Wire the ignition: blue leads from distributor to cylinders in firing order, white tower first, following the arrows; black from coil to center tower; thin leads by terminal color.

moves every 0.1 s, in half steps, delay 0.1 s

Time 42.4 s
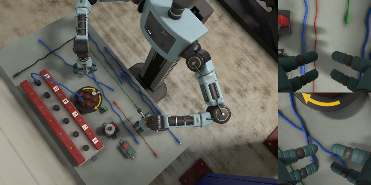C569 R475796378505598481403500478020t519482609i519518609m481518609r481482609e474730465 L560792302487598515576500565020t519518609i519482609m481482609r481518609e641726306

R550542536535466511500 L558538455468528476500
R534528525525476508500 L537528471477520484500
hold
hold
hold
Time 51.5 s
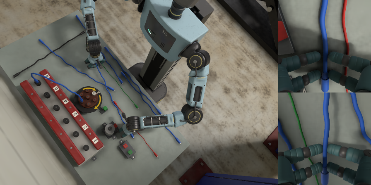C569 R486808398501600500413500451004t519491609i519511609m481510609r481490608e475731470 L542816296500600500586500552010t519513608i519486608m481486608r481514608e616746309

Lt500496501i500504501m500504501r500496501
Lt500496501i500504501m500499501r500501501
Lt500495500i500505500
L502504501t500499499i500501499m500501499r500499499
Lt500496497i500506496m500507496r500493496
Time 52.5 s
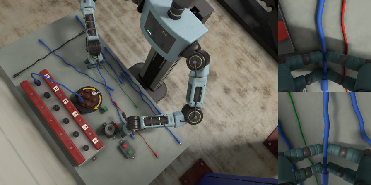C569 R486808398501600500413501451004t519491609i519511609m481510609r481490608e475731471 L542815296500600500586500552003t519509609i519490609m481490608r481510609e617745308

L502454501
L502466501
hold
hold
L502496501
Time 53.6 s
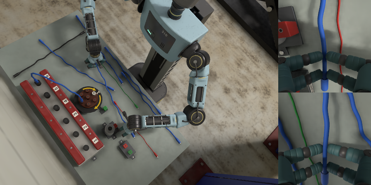C569 R487806397502600498413500451004t519491609i519511609m481510609r481490608e475730472 L542806296499600501585500553003t519509609i519490609m481490609r481511609e618743307

R519410480462510479500 L484418507526472519500
R518410476458512479500 L481414508528470520500
R516418474457512477500 L476416507526468522500t500494496i500508494m500508494r500492494
R514424470455510476500 L471420507525466523500t500495497i500507496m500506496r500493496
R513432469454510478500 L468424507524466525500i500508495m500507495r500492495e512486495
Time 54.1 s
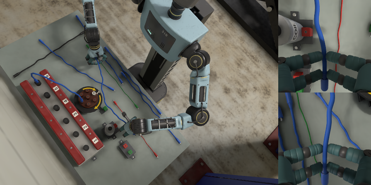C569 R490790393513596473410500457004t519491609i519511609m481510609r481490608e477724483 L538791297486598516574500567003t519509609i519490609m481490609r481511609e621740305

R511436468454510478500 L465428508524464525500i500507496m500506496r500493496
R510442466454510480500 L462432508521464525500
R508446465454510480500 L460434508520464527500
R506452464453510482500 L455438507517464527500
R505456463453510482500 L450442508516464528500
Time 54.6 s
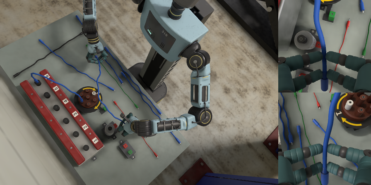C569 R493777385523580445407501463004t519491609i519511609m481510609r481490608e480720491 L531777299465591524556499583003t519509609i519490609m481490609r481511609e623738305

R505460460451510483500 L444446508514464530500
R503466458451510483500 L439450512513464529500i500508495m500507495r500492495
R501470454451510483500e503514500 L431452511511464530500
R499474450451510483500e499522492 L425456513510464532500t500494496i500509494m500508494r500491494
R497478443453512485500 L413462514509464533500t500493495i500511493m500510493r500490493
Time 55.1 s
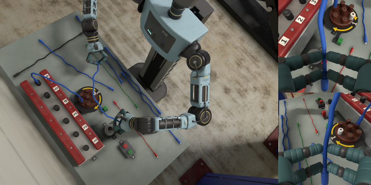C569 R493769377527556422405502469004t519491609i519511609m481510609r481490608e482721494 L519766300444580521535499594003t519509609i519490609m481490609r481510609e623739306

R495482437453516487500 L404468516508464535500t500492494i500512491m500511491r500489491
R493486430455520489500 L394474519505466535500t500492493i500513490m500512490r500487490
R491486423456524490500 L385478520504466537500t500491493i500514489m500513489r500486489
R490486414459530493500 L377482520501468537500
R488486407464536494500 L374484521501468537500t500491493
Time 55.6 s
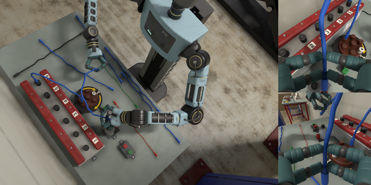C569 R492765363522527406403502477004t519491609i519511609m481510609r481490608e483732489 L499760302424564509512499599003t519509609i519490609m481490609r481510609e614746308

R486486403470542496500 L374484521498470540500
R485486405476546498500e494550410 L377486518497472542500
R484488406483548502500e488532402 L380486513496476543500
R482490412490550502500e490526396 L387488508494480545500
R481494417495550503500 L399490500493486546500
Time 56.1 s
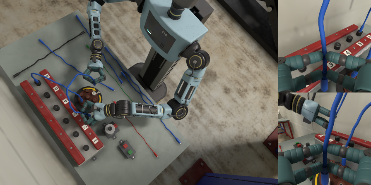C569 R488762345496507400400503504004t519491609i519511609m481510609r481490608e484746475 L474757305410543493492499600003t519509609i519490609m481490609r481510609e598754317

R481498422499550504500 L413494493493492549500
R481506425500550503500 L424506489493502546500
R482514428503550503500 L433522484494508545500
R482526436502542501500 L448538478495508535500
R485534446502534501500 L464546471497504523500
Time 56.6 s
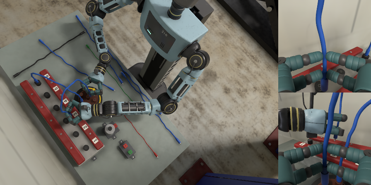C569 R482763329463505407407502537004t519491609i519511609m481510609r481490608e486752455 L456756305401513490490498600003t519509609i519490609m481490609r481510609e586753323

R490528465 L484536472495500512500
R497514482
L502506491
Lt500493495i500511493m500510493r500490493
Lt500496497i500507496m500506496r500494496
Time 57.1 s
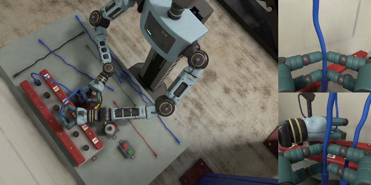C569 R480768322450505414413501550004t519491609i519511609m481510609r481490608e491756445 L451762301400503492492499600003t519509609i519490609m481490609r481510609e580743317

hold
hold
L502498504
hold
hold
hold
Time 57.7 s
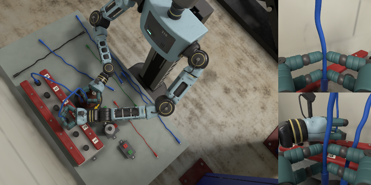C569 R480768322450505414413501550004t519491609i519511609m481510609r481490608e491756444 L451762300400503492492500600003t519509609i519490609m481490609r481510609e579743317

R500508503498500499500 L505508504500500503500
R499518504497500497500 L507518504502500504500
R499526504 L507522504
R500526503 L506522502
R502524501 L505522504
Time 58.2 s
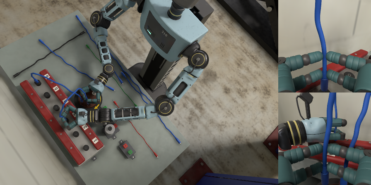C569 R479771323450504414414502550004t519491609i519511609m481510608r481490608e492757445 L451765300400501492492499600003t519509609i519490609m481490609r481510609e579743318

R502522501 L503520503
R502522501 L502522504
R500522500 L500524503
R498526499 L500528500t500494496i500508494m500508494r500492494
R497530497 L497534497i500510493m500510493r500491493
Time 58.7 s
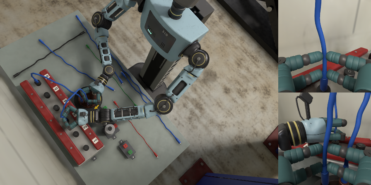C569 R479774323450504414414502550004t519491609i519511609m481510608r481490608e494758444 L451768301400500492492499600003t519509609i519490609m481489609r481510609e577743319

R495534496 L497538495501498498500t500493495i500511492m500511492r500489492
R494538498 L495542493t500492494i500512491m500512491
R494538498 L495542493t500491493i500514489m500513489r500487490
R494528498e503502497 L495532496m500514489
R494518498e498500499 L498520496
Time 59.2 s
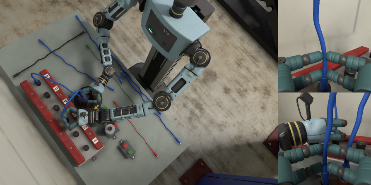C569 R480776323450504413413502550004t519491609i519511609m481510609r481490608e495759443 L451770301400500492492499600003t519509609i519490609m481489609r481510608e574742321

R496508499e496498502 L498508499
R496500499e496500505 L500500500
R497494500e496500505 L502494501
Re499500502 L502492501
L502494501
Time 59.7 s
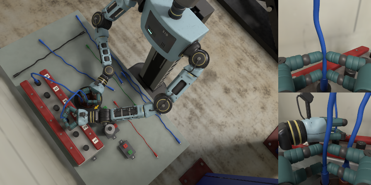C569 R479775323450505413413503550004t519491609i519511609m481510608r481490608e493758444 L451769301400502492492499600003t519509609i519490609m481490609r481510608e576743320

R499500502 L502500501
R499506502 L502504501
Lt500492494i500513490m500512490r500488491
Lt500491493i500514489m500513489r500487490
R500506500
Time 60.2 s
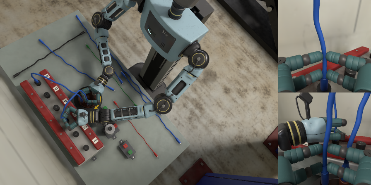C569 R479775323450504414414503550004t519491609i519511609m481510608r481490608e494758444 L451769301400501491491498600003t519509609i519490609m481490609r481510608e577744320

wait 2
Rt500508493i500487490m500488491r500512491 Lt500493494i500512490m500512490r500489491
Rt500502497i500495495m500496496r500504496 Lt500499497i500505495m500505495r500496496
Rt500494499i500504499m500505500r500495500 Lt500506500i500496499m500496499r500505500
Rt500492500i500507500m500508501r500492501 Lt500509501i500492501m500492500r500508501
Rt500491501i500509501m500508501r500492501 L502504501t500509501i500491501m500492500r500509501
Rt500495501i500506501m500506501r500493501 Lt500505501m500493501r500508501
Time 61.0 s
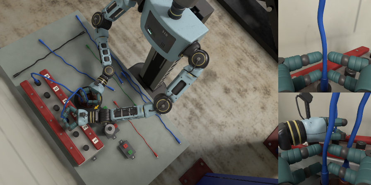C569 R479776323450505414414503550010t519487608i519513608m481513608r481487608e494758444 L451770300400501491491498600010t519514609i519487608m481487608r481513608e577743320

Rm500502500r500497500 Li500497500m500497500r500504500
Ri500501500m500501500r500499500 Lm500499500r500501500
R503498505i500499500r500501500 L507500504m500501500r500498500
R507500511i500499500 L516502503t500499500i500501500
R514498524499498502500 L537502502503500500500
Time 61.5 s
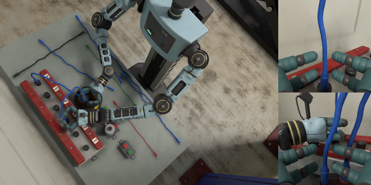C569 R479776323450504414414503550021t519482609i519519609m481518609r481481609e494758444 L451770300400501491491498600021t519519609i519481609m481481609r481519609e577744320

R525496539499494502500 L564498501506500499500
R535490552500486500500 L589484498508500499500
R543484561501478498500 L608462495507500501500
R540482561503470497500e465470574 L615444496504502498500
R533482558505464497500 L615432502494504495500
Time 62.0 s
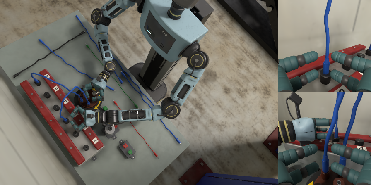C569 R484775330455505411411502545020t519482609i519518609m481519609r481482609e492758452 L463769300400502491491495599019t519518609i519482609m481482609r481518609e592750316

R513486557508460496500 L604436515485510487500
R489492561511460496500 L585454531475516480500
R468498567515460497500 L564476548470522473500e563462464
R452504572518462497500 L547498557466526469500e542448455
R442510574521464497500 L537512562467530468500e527442455
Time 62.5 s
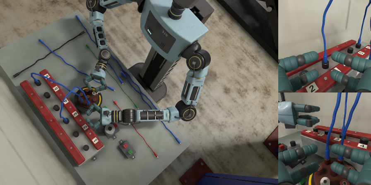C569 R486773341478511403403503522020t519482609i519518609m481519609r481482609e484749467 L482759302401511497497504600019t519518609i519482609m481482609r481518609e612753314

R433512575523464498500 L532524562468530466500e515444460
R428516575524466499500 L530530564470532467500e505448465
R426518577527468502500 L529536565470534467500
R424520577530470501500 L530538564470534467500
R422520576530470501500 L531540559471534469500
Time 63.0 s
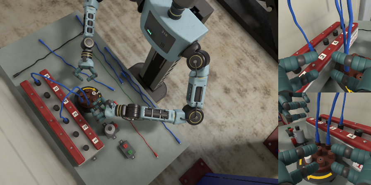C569 R474776355502525403400502499020t519482609i519518609m481519609r481482609e483740481 L488764315406533511520524595019t519518609i519482609m481482609r481518609e616743307

R422520573530470504500 L533538558471536469500
R423520571530472504500 L535538555470536470500
R426520571531472507500 L536538553472538471500
R427520570531474507500 L539536550472538471500
R430520567532474508500 L540534549473540473500
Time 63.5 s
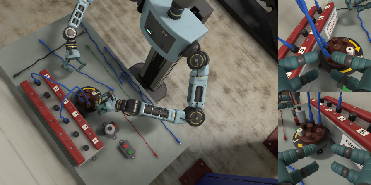C569 R459781369519544412402502480020t519482609i519518609m481519609r481482609e481735484 L494772326419555523547535581019t519518609i519482609m481482609r481518609e615738304

R432520563534476510500 L542532547472540474500
R436520562534476512500e478482464 L543532543473540476500
R439520559533476514500e478480461 L545530540473540476500
R440520557533476514500 L546528535472542477500
R443522554533478514500 L546526532472542477500
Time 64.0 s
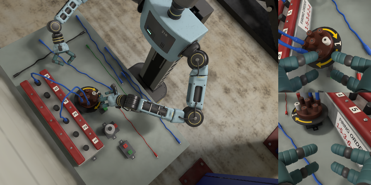C569 R446785382529563428407501464020t519482609i519518609m481519609r481482609e478731479 L502780335437572530572538558019t519518609i519482609m481482609r481518609e612736303

R447522552533478517500 L544524528474542478500
R449522549533480517500 L544522526474542478500
R451520547533480520500 L541520523472542480500
R453522547532480521500 L540518520472542480500
R455522546532480521500 L539518516472542480500
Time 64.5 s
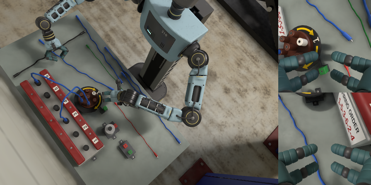C569 R434790393531579447413501451020t519482609i519518609m481519609r481482609e474729471 L511785341457585530589535528019t519518609i519482609m481482609r481518609e608734302

R458522545532480521500 L537516512472542480500
R457520543531480523500 L535514508471542481500
R460520539531480525500 L533514504471542481500
R463522539531482525500 L532512503471542481500
R465522536530482527500 L529512503471542481500e459484503
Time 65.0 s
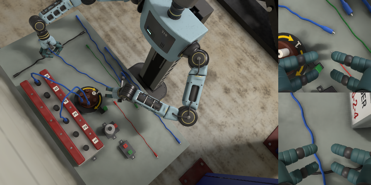C569 R425795402524592469420501440020t519482609i519518609m481519609r481482609e473727463 L518788343476595522597525496019t519518609i519482609m481482609r481518609e603733302

R468522536528482526500 L526514503472542480500
R469522534528482526500 L520516504472542480500
R471524533527482527500 L511524512474540481500
R473524530527484527500 L497534526476536482500
R478518523522486523500 L487534531480526486500
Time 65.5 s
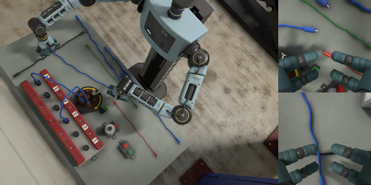C569 R418800409511599489428500430020t519482609i519518609m481519609r481482609e472726460 L523792343493599508593509465019t519518609i519482609m481482609r481518609e595730304

R487510515514492517500 L488524524486516491500
hold
hold
hold
R503498500
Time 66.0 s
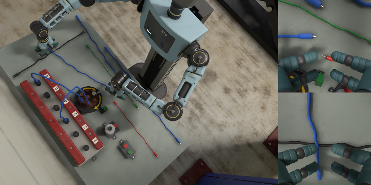C569 R415803413500600499432500426020t519482609i519518609m481519609r481482609e472726460 L521796347500600500589500454019t519518609i519482609m481482609r481518609e586732307

hold
hold
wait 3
R506498499 L506500499
hold
R506498499
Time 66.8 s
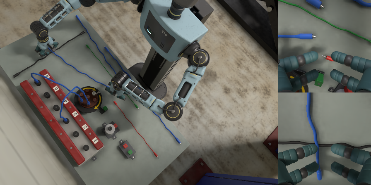C569 R415803412500600500432500426020t519482609i519518609m481519609r481482609e472726459 L521796347500600500589500454019t519518609i519482609m481482609r481518609e586732307

L504498498
hold
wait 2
B500499500
B499491500
B497477500
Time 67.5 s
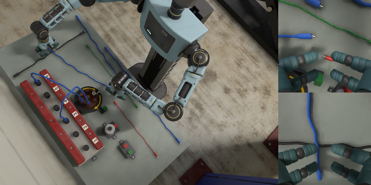C569 R415803412500600500432500426020t519482609i519518609m481519609r481482609e472726460 L522796347500600500589500454019t519518609i519482609m481482609r481518609e587732307

L499500504500500500500 B496465501
L495498512 B496462501
B497469500
B498484500
hold
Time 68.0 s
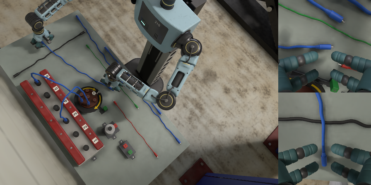C569 R406803426500600499432500426020t519482609i519518609m481519609r481482609e463726473 L512796361500600499589499454019t519518609i519482609m481482609r481518609e578732320

hold
hold
hold
hold
hold
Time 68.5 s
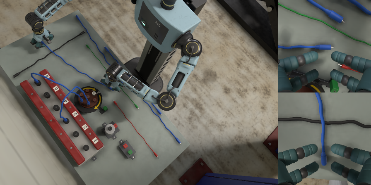C569 R407802425500600500433500426020t519482609i519518609m481519609r481482609e463726473 L513797359500600500589500454019t519518609i519482609m481482609r481518609e578732321

hold
hold
hold
hold
hold
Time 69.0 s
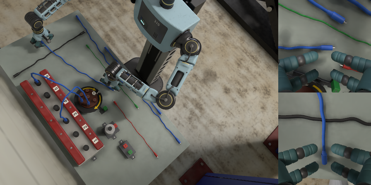C569 R406803426500600500433500426020t519482609i519518609m481519609r481482609e463726473 L513796360500600500589500454019t519518609i519482609m481482609r481518609e578732321

L502522501
L501544498500502500500
L501562498
L501568498
L501570498500502500500
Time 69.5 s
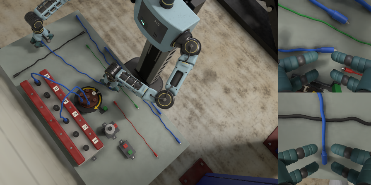C569 R406803426500600500433500426020t519482609i519518609m481519609r481482609e463726473 L513802360500600500588500453019t519518609i519482609m481482609r481518609e578734322

L503568500
L503556503
L505540504
L508522512
L513510521
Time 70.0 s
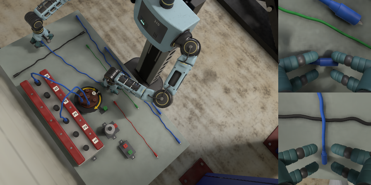C569 R406803426500600500433500426020t519482609i519518609m481519609r481482609e463726473 L513814360501600500588499453019t519518609i519482609m481482609r481518609e577739325

L519504531
L520500532
L516488524
L511476515500498500500
L504468508500488500500
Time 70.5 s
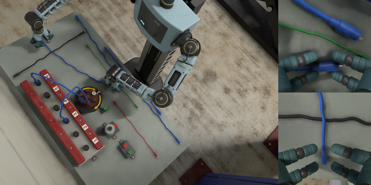C569 R406803426500600500433500426020t519482609i519518609m481519609r481482609e463726473 L515815365500600500588500453019t519518609i519482609m481482609r481518609e578741325

L499466504500476500500
L495468506500462500500e493492499
L493472505500454500500
L492478506500450500500
L492482506500448500500
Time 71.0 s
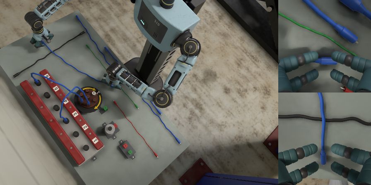C569 R406803426500600500433500426020t519482609i519518609m481519609r481482609e463726473 L515809366500600500595500468019t519518609i519482609m481482609r481518609e577739325

L491486505500448500500
L491488505499446502500
L492488504499446502500
L492490504499446502500
L492490504500448500500
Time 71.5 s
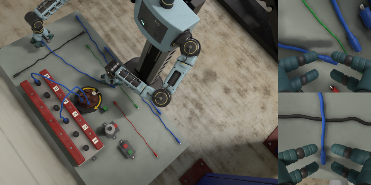C569 R406803426500600500433500426020t519482609i519518609m481519609r481482609e463726473 L512806368500600500600500503019t519518609i519482609m481482609r481518609e576741326

L492492504500448500500
L490492502500448500500
L492494501500446500500e492504506
L492494501500446500500
L492494501500446503500
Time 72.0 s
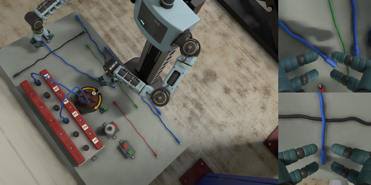C569 R406803426500600500433500426020t519482609i519518609m481519609r481482609e463726473 L510805368501600500592499538019t519518609i519482609m481482609r481518609e575743328

L493494499500448503500
L493494499499448502500
L496494499500448500500
L494494498500448500500
L494494498500448500500
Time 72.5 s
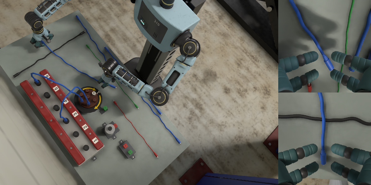C569 R406803426500600500433500426020t519482609i519518609m481519609r481482609e463726473 L508804368500600500573500568019t519518609i519482609m481482609r481518609e574744330

L494496498500448500500
L496496499500446500500
L497496497500450500500
L498498499499462502500
hold
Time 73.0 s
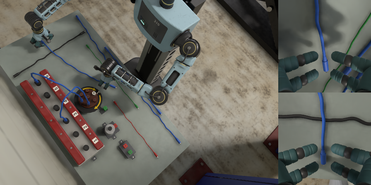C569 R406803426500600500433500426020t519482609i519518609m481519609r481482609e463726473 L507803368501600500544500590019t519518609i519482609m481482609r481518609e574746331

hold
hold
L503498500
hold
R504500501 L503502500
R505520504500498500500 L504522498502502501500
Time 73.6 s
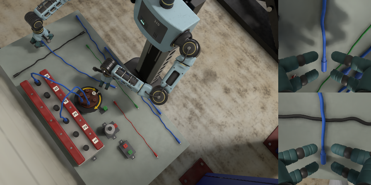C569 R406803426500600500433500426020t519482609i519518609m481519609r481482609e463726473 L506803368500600500536500593019t519518609i519482609m481482609r481518609e574747332

R506540508500496500500 L505546497502506501500
R508556506 L505562497e505512507
R507562504 L505564497
R506552502 L504554498
R504540501502498501500 L504542498500500500500
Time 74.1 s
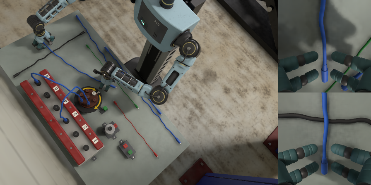C569 R406812427500600500434500425020t519482609i519518609m481519609r481482609e464730471 L507812367500600500538500593019t519518609i519482609m481482609r481518609e575749333

R504522501 L503524500
R504512501
hold
Lt500501500
Li500499500r500501500
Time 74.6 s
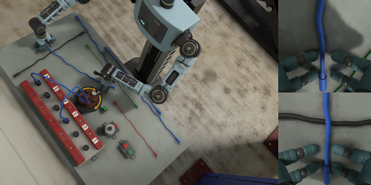C569 R407816427500600500434500425020t519482609i519518609m481519609r481482609e465732468 L507816367500600500538500593019t519517609i519482609m481482609r481517609e575750334

hold
Rt500505500i500495500m500495500r500505500 L503504500t500496500i500504500m500505500r500496500
L503506500
R503502500t500505500i500495500m500495500r500505500 Lt500496501
R503500500t500505500i500495500m500495500r500505500 L503504500t500496501i500504501m500504501r500496501
R503498500t500505500i500495500m500495500r500505500 L503502500t500496501i500504501m500504501r500496501
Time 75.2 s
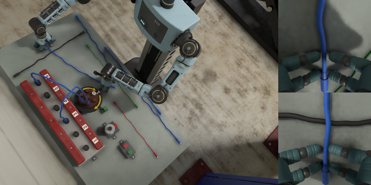C569 R407816427500600500434500425010t519487609i519513609m481514609r481487609e465732468 L507816367500600500538500593011t519513608i519486608m481487608r481514608e575750334

R501496498t500505500m500495500r500505500 Lt500496501i500504501m500504501r500496501
Rt500505500i500495500m500501500r500499500 Lt500496501i500504501m500499501r500501501
Rt500501500i500499500m500499500r500501500 Lt500495500i500505500
Rt500504497i500493496m500493496r500507496 Lt500495500i500505500
R503500500t500507493i500488490m500487491r500512491 Lt500497497i500505496m500506496r500494496
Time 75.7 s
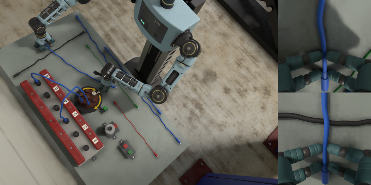C569 R406815427500600500434500425005t519490610i519511610m481512610r481488610e465732468 L507816367500600500538500593004t519509610i519489610m481488609r481513609e575750334

R503498500t500510491i500485487m500485488r500515488 L501504498t500493494i500511492m500512492r500488492
R503490500t500510492i500485488 L503496497t500491491i500515487m500516488r500484488
R503482500r500514489 L503486500i500514489m500514490r500486490
R503470500 L503474500t500491493
R504462501 L504462501t500493495i500511493m500509494r500490494
